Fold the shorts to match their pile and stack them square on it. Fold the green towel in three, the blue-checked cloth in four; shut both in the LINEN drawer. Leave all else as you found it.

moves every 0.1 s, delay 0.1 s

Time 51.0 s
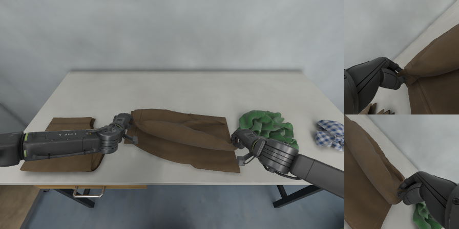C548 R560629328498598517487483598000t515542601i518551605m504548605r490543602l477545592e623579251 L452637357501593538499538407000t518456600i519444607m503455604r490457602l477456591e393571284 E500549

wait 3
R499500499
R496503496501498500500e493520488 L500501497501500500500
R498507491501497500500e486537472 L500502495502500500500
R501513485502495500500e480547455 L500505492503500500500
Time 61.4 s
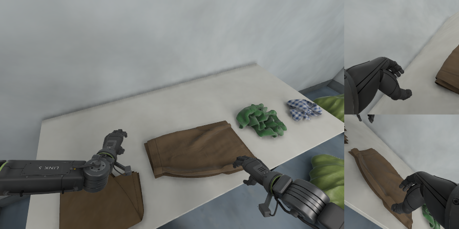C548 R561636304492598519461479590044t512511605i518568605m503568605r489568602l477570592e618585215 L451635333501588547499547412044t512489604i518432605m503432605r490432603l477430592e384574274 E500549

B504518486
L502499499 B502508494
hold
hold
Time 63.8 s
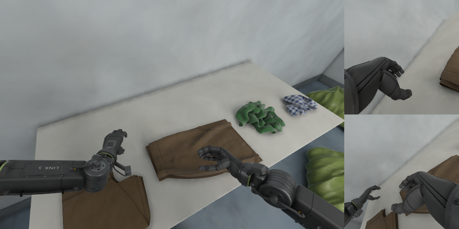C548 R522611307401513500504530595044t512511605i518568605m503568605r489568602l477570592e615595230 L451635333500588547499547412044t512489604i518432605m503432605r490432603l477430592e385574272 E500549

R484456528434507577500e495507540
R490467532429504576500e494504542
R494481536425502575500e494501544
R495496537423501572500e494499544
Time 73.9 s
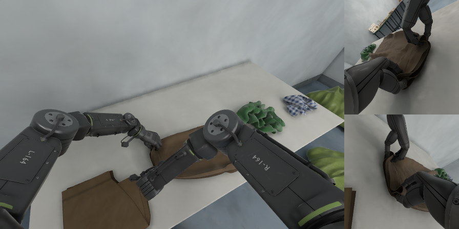C548 R489670316501600504536496593002t514536602i518549604m504551604r489550603l477551592e535579306 L476671347504600500401504511004t514464601i518448604m503446603r490447602l477445592e427577304 E500549

R502502502t504527484i499483493m500491497 L503502499t504475484i500519492r500502500l500502500
R502502502t504528482i499482492r501498500l500498500 L504502499i501520492m500508498r500503500l500503500
R502502502t505530480i499480490m501490496r500498500 L504502499t505474483i500521492m500509497r500503500l500503500
R502502502i498480490r500498500l500498500 L503502498m500510497r500503500
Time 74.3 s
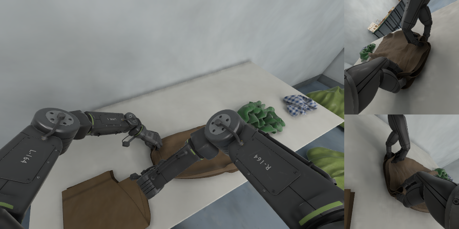C548 R490670317501600504536496593000t514537601i518548604m503549604r489547602l476549592e536579307 L477670347502600500401503511000t514461600i520448604m504448604r490449602l477448592e428577305 E500549

Rm501490496r500498500e504504499 Lt504474482i492516493r500503500l500502500
Rt505529480i497479490r500498500l500498500 Lt504473482i492516493m500510496r500503500l500502500
Rm500489495 Lm500511496l500502500
Rt505529480 Li494519492l500502500
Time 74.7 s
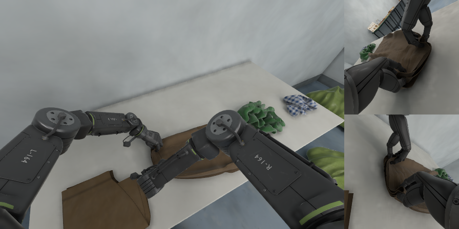C548 R490670317501600504536496593000t514539601i519548604m504549604r489545602l476546592e537579307 L478670347502600500401502510000t513459600i522451604m504449604r490452603l477451592e428577305 E500549

R502503500499501500500r500499500 Lt509474482i501522490r500502499
Rt505530480i498478489l501499500 Lt509473482m501512495r500503499l500501500
Rr500499500 L500503499l500501500
hold
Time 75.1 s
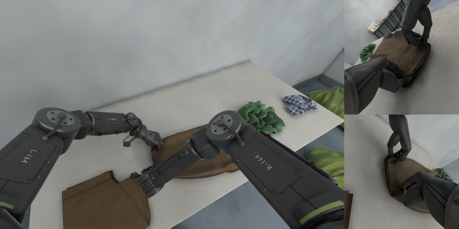C548 R490670318501600503536497593000t513539601i518548605m503548604r489544602l477545592e537579307 L478670347502600499401503511000t509459600i517451605m503449605r489453603l477453592e428577305 E500549

Rm501489495r500498500 Lt509473481i500522489
Rm501488495 Lm502513494l500501500
R502500500500500500500 L501500500
R503495500t505530479i498477489e497491503 L501496500
R504488501501500500500l500499500e493483505 L502488501501499501500
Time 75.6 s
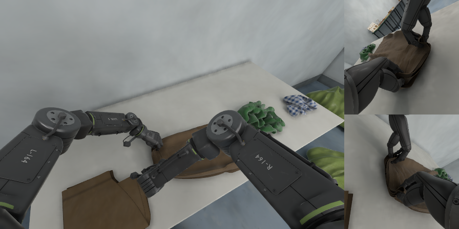C548 R490670318501600503536497593000t513539601i518548605m504548605r489543603l477545592e537579307 L478670347502600499401502511000t509459600i517450605m502449605r489453603l477454592e428577305 E500549

R505480500502500499500e491473507 L503480502501498501500
R506474500503500499500t506531479m500488494e492467508 L505473502500497501500
R507471499503499499500i498476488e492467507 L506471502498496500500
R508471500502498499500r500499500e496467507 L507470503497495501500e497481504
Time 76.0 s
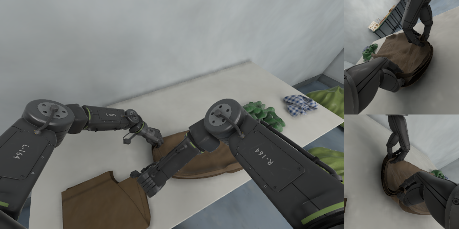C548 R491663317502600506536494593000t513539601i518548605m503548605r489543603l477544592e535571308 L479664347501600500400501508000t509459600i517450605m502449605r489453603l477454592e426571306 E500549

R509471500502498499500t506531478m501488494l500499500e499468506 L507471504496494501500e497483503
R508473501502497499500e501470505 L507473504495494501500
R508476501r501499499e503474504 L507476503495495501500
R507481500501498499500e504480503 L506479502496496501500
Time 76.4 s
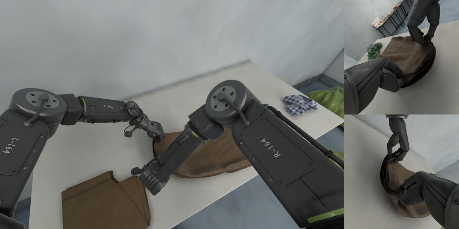C548 R494653318502600508533491594000t513540601i518549606m502547605r489542603l477543592e534560310 L481654349501600495400501501000t509459600i517450605m502449605r489453603l477454592e424564307 E500549

R506485499501499499500e504486502 L505484501497496501500
R504490499501499499500r500499500e502491501 L504489501
Re500496500
hold
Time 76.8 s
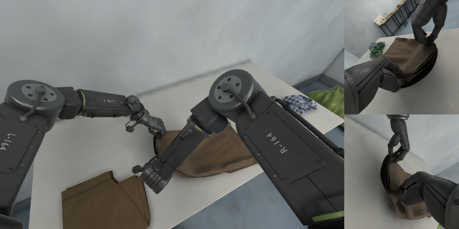C548 R496649318503599510532490594000t513540601i518549606m502546605r490541602l477543592e535554311 L483649349500600491400500497000t509459600i517450605m503449605r489453603l477454592e425559308 E500549

hold
hold
R501499499
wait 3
L501499499
hold
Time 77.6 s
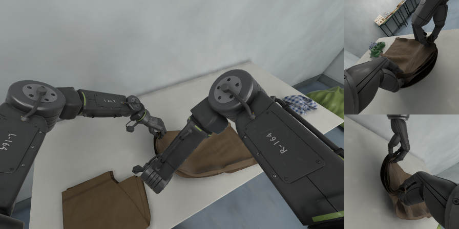C548 R496649318503599510531490594000t513540601i518549606m502546605r490541602l477543592e535554311 L483649349500600491400500497000t509459600i517450605m503449605r489453603l477454592e425560308 E500549

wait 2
Le508494503
Le514488505
Le518485506
R501498499 L501498499e516488505
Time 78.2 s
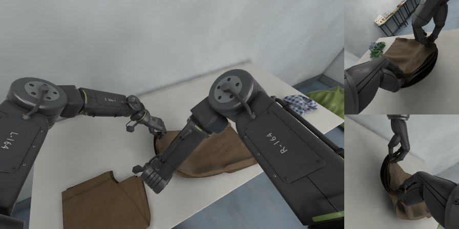C548 R496649318503599510531490594000t513540601i518549606m502546605r490541602l477543592e535554311 L483649349500600491400500497000t509459600i517450605m503449605r489453603l477454592e427557309 E500549

R503494501500499501500 L502493501501498498500e508491503
R506488503501499501500 L503487503501495495500e494496499
R510480507502498501500 L505479506502491492500e483497496
R513474509503497501500 L506474508502488489500e475500493
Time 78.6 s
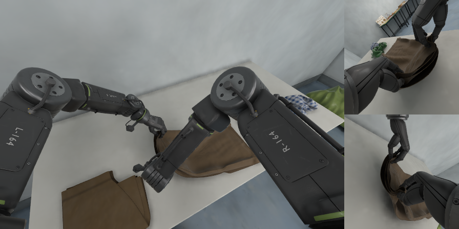C548 R496647319503599510531490595000t513540601i518549606m502546605r490541602l477543592e536552311 L483647350503600492400503495000t509459600i517450605m503449605r489453603l477454592e430553310 E500549

R514470511503496501500e525476503 L507470510503487487500e472501490
R514469512503496502500 L507469510503487486500e471503489
R514468514503496502500 L506468511503486486500
R513468515503497502500 L505468511503486486500
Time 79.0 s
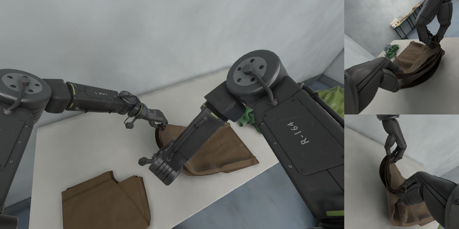C548 R501637323501599513527487595000t513540601i518549606m502546605r490541602l477543592e544544313 L486638354518598497403517481000t509459600i517451605m503449605r489453603l477454592e421552307 E500549

R513468515504497501500 L503467511503486486500
R513468515504497502500e522472495 L502468511503486486500
R512468516503496503500 L501467511503485489500
R512467517502496504500 L500467511502483491500
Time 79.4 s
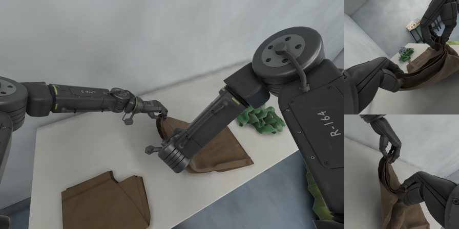C548 R504627328498599517524484596000t513540601i518549606m502546605r490541602l477543592e552534312 L488627358532595503411531468000t509459600i517451605m503449605r489453603l477454592e412553303 E500549

R512467518502497504500e536482492 L500467512502482493500
R512467519502497504500e538486491 L501467513502481494500
R511467521503497504500e536487490 L501467513502481494500
R510467522503496505500e532484488 L499467514503482494500
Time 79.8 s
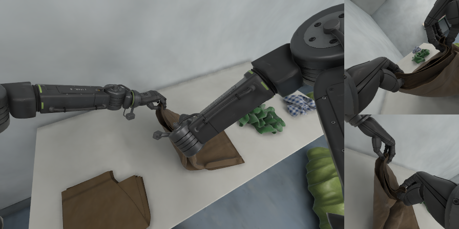C548 R509615336492598519520483596000t513540601i518549606m502546605r490541602l477543592e564526309 L488615363541590515425542449000t509458600i517451605m503449606r489453603l477454592e406551299 E500549

R509466523503496505500 L498466514503482494500r500502500
R508466523502497504500e530491488 L497466513503482494500i499522489
R507467523502497504500e530498489 L497467512502482494500
R507467524501496505500e527497488 L496468512500482495500
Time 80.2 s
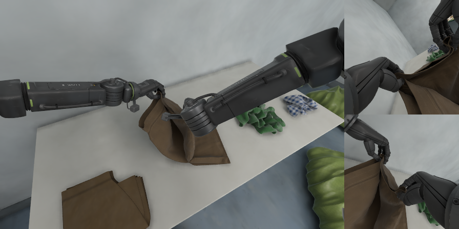C548 R511603344486597522517481597000t513540601i518549606m502546605r490541602l477543592e574521305 L488603369542586527441549436000t509458600i518451605m503448606r489454603l477454592e403549297 E500549

R507468525500495505500 L495467513497483497500
R506468526499495505500e520496489 L493467513494485498500t508473481
R504468527499494504500e518501492 L492467513492486499500
R503468528498494504500 L490468513491486500500
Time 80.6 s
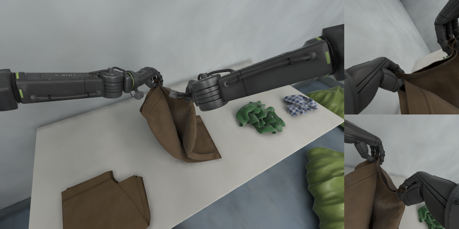C548 R513592353480596520513482598000t513540601i518549606m502546605r490541602l477543592e583519301 L486592374540585533458549424000t510458600i519451605m503448606r489454603l477454592e403542297 E500549

R502468529498494505500 L490467512491486500500r501502499
R502468529498494505500 L489467512491486500500e520454497
R499467528498494505500 L489467510490487500500e525452495
R498468526498494504500 L489469508489488501500e532449493
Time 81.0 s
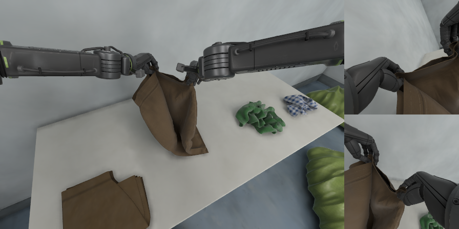C548 R513581364473595516506485599000t513540601i518549606m502546605r490541602l477543592e587518298 L482581379536588530472541413000t510458600i519451605m503448606r490454603l477454592e408526296 E500549

R497472522497494503500i498475487 L491474505488492501500e538449491
R497476518497495503500 L491474506490495500500e535459492
R497478515497495503500 L492474507491498499500e516482496
R496476517496495503500 L494472506489500499500e493509503
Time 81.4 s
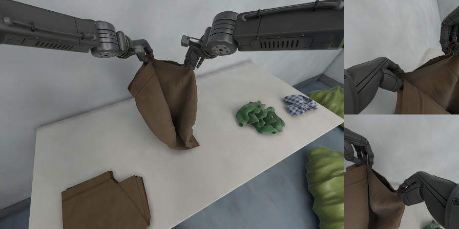C548 R512571372468594510500489599000t513540601i518549606m502546605r490541602l477543592e585516298 L478572381533592521481528406000t510458600i519451605m503448606r490454603l477454592e419509293 E500549

R495472520495495502500 L493471504485501498500e481528509
R493471521494494502500m502489494 L490470503483502498500
R493472519494494502500 L489472502485502498500
R495476515495495502500 L492476501488502498500
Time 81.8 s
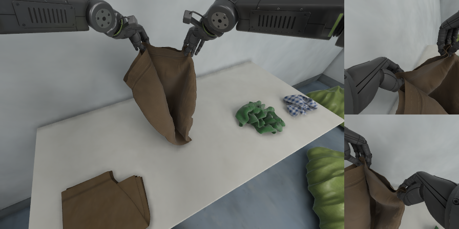C548 R510563379465594502494495600000t513540601i519549606m502546605r490541602l477543592e581518301 L476562384535594507482514403000t510458600i519451605m503448606r490454603l477454592e416514295 E500549

R497481510497497502500 L496480499491501499500
R499488505498498502500 L498486498494501499500
L499492498
R500497500 L499497498499500500500
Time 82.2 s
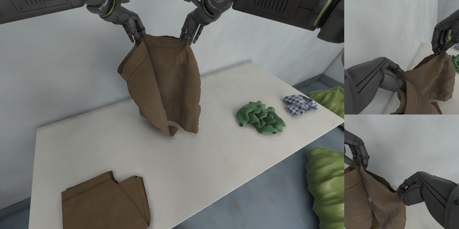C548 R509556383463593496489500599000t513540601i519549606m502546605r490541602l477543592e576520303 L474556384537593495481502402000t510458600i519451605m503448606r490454603l477454592e417516296 E500549

R500499499
hold
hold
hold
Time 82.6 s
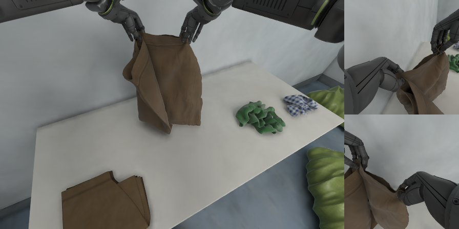C548 R508555384463593495489501599000t513540601i519549606m502546605r490541602l477543592e576520304 L473555384537593493480501402000t510458600i519451605m503448606r490454603l477454592e417517297 E500549

hold
R501499497
hold
hold
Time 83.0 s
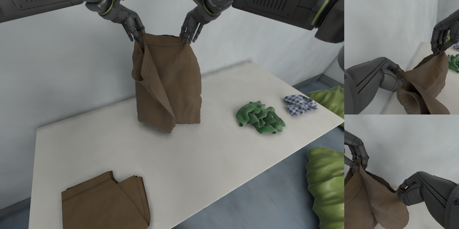C548 R508555384463593495489501599000t513540601i519549606m502546605r490541602l477543592e576520304 L473555384537593493480501402000t510458600i519451605m503448606r490454603l477454592e417517297 E500549

hold
hold
hold
hold
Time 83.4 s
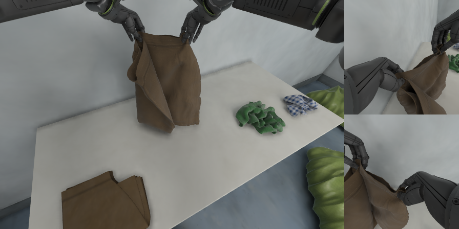C548 R509555384463593495489501599000t513540601i519549606m502546605r490541602l477543592e576520304 L473555384537593493480501402000t510458600i519451605m503448606r490455603l477454592e417517297 E500549

L500498497
hold
hold
hold
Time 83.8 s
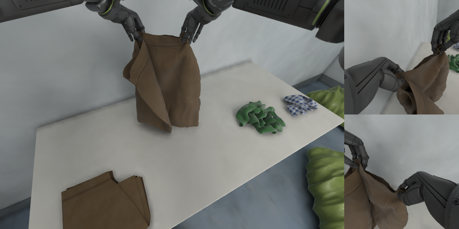C548 R509555384463593495489501599000t513540601i519549606m502546605r490541602l477543592e576520303 L473555383537593493480501402000t510458600i519451605m503448606r490455603l477454592e417516296 E500549

hold
hold
hold
hold
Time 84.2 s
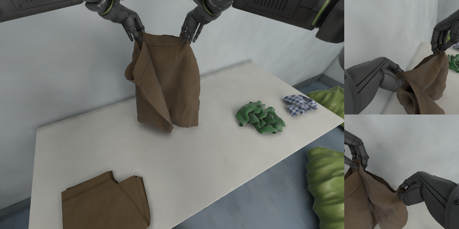C548 R509555384463593495489501599000t513540601i519549606m502546605r490541602l477543592e576520304 L473555383537593493480501402000t510458600i519451605m503448606r490455603l477454592e417516296 E500549

R500498498
hold
Re496503500 L500498498e505505502
Re495506500 Le506508502
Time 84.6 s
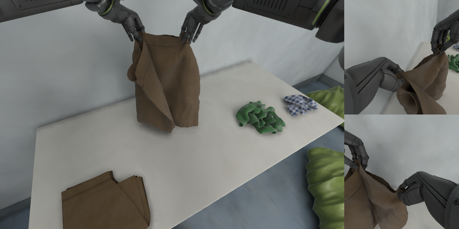C548 R508555384463593495489501599000t513540601i519549606m502546605r490541602l477543592e576520304 L473555383537593493480501402000t510458600i519451605m503448606r490455603l477454592e417516296 E500549

Re495509500 Le507511502
R501498498e494512500 Le507512502
Re494514500 Le508514502
Re493516500 Le509517502
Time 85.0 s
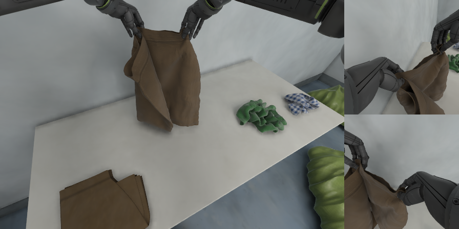C548 R508551384463593495489501599000t513540601i519549606m502546605r490541602l477543592e575518303 L473551383537593493480501402000t510458600i519451605m503448606r490455603l477454592e418515296 E500549

Re491518500 Le510519502
R500498498e490519500 L500498498e511520502
Re489520500 Le512521502
Re488520500 Le513521503
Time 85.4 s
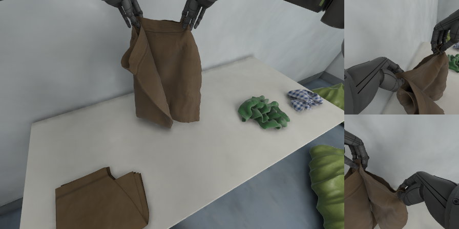C548 R508543384463593495489501599000t513540601i519549606m502546605r490541602l477543592e573516302 L473543384537593493480500402000t510458600i519451605m503448606r490455603l477454592e420513296 E500549

Re487520500 Le514522503
Re487520500 Le514522503
Re486520501 Le515521503
Re485519501 Le516521504
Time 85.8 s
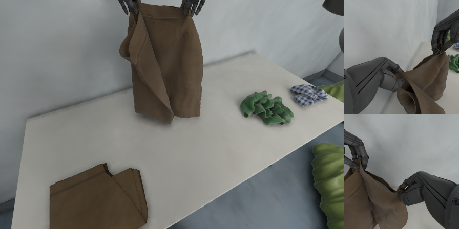C548 R508534384463593495489501599000t513540601i519549606m502546605r490541602l477543592e569513302 L473533384537593493480500402000t510458600i519451605m503448606r490455603l477454592e423510296 E500549

R501499498e485518501 L500499498e517520504
Re486517501 Le516519504
R501500498e487515501 Le515516504
Re488512501 Le513514504
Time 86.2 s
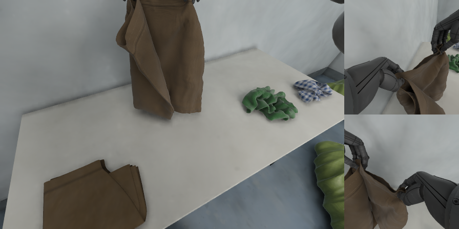C548 R509525384463593495489501599000t513540601i519549606m502546605r490541602l477543592e565511301 L473525384537593493480500402000t510458600i519451605m503448606r490455603l477454592e428508296 E500549

Re489510501 L500500498e512512504
Le509508503
hold
hold
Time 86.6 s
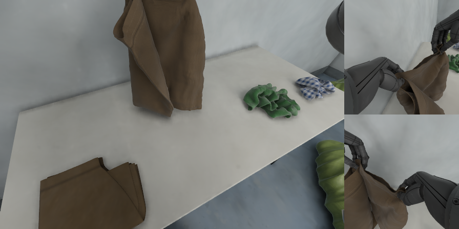C548 R508521384463593495489501599000t513540601i519549606m502546605r490541602l477543592e562509301 L473521384537593493480501402000t510458600i519451605m503448606r490455603l477454592e431508297 E500549

hold
hold
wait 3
B500494505
B499484514
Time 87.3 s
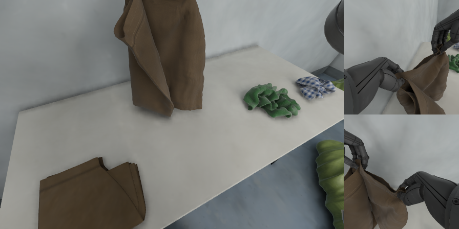C548 R508521384463593495489501599000t513540601i519549606m502546605r490541602l477543592e562509301 L473521384537593493480501402000t510458600i519451605m503448606r490455603l477454592e431507297 E500549

B499471524
R506500497 B500461533
B500451540
B500444546
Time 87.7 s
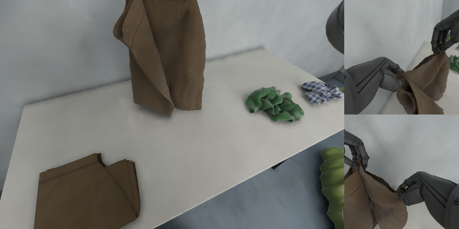C548 R509521384463593495489501599000t513541601i519549606m502546605r490541602l477543592e564509301 L474521384537593493480501402000t510458600i519451605m503448606r490454603l477454592e433507297 E500549

B500439551
B500437554
B500436555
B501437553
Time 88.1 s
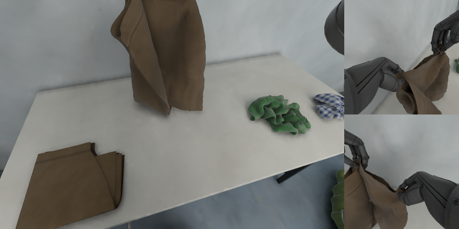C548 R508521384463593495489501599000t513541601i519549606m502546605r490541602l477543592e562510302 L473521384537593493480501402000t509458600i519451605m503448606r490454603l477454592e431508297 E500549

L501499498 B501440550
B500446545
B499454539
B499464531
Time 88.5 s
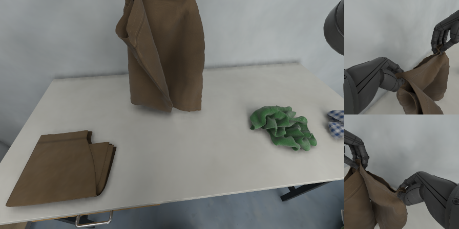C548 R508521384462593495489501599000t513541601i519549606m502546605r490541602l477543592e561510302 L473521384537593493480501402000t509458600i519451605m503448606r490454603l477454592e430508297 E500549

B500475521
B500487511
hold
hold
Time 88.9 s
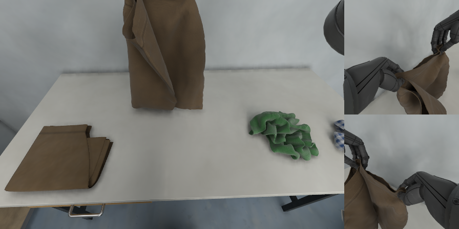C548 R508521384462593495489501599000t513541601i519549606m502546605r490541602l477543592e561510302 L473521384537593493480501402000t509458600i519451605m503448606r490454603l477454592e430508297 E500549

hold
hold
hold
hold
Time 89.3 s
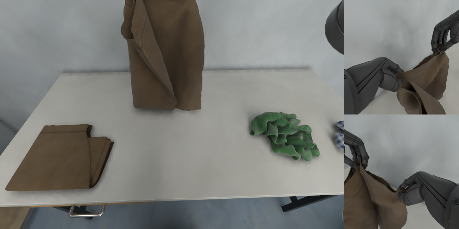C548 R508521384463593495489501599000t513541601i519549606m502546605r490541602l477543592e562509301 L473521384537593493480501402000t509458600i519451605m503448606r490454603l477454592e431507297 E500549

hold
hold
hold
hold
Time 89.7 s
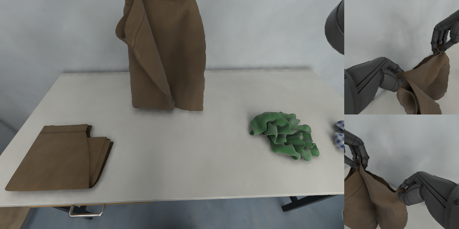C548 R508521384463593495489501599000t513541601i519549606m502546605r490541602l477543592e562509301 L473521384537593493480501402000t509458600i519451605m503448606r490454603l477454592e431507297 E500549

hold
hold
hold
hold
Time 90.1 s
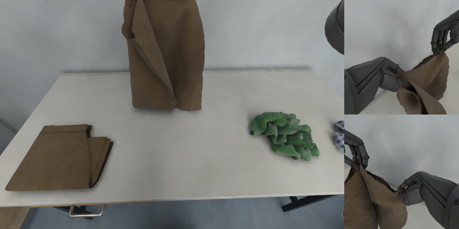C548 R508521384463593495489501599000t513541601i519549606m502546605r490541602l477543592e562509301 L473521384537593493480501402000t509458600i519451605m503448606r490454603l477454592e431507297 E500549

hold
hold
hold
hold
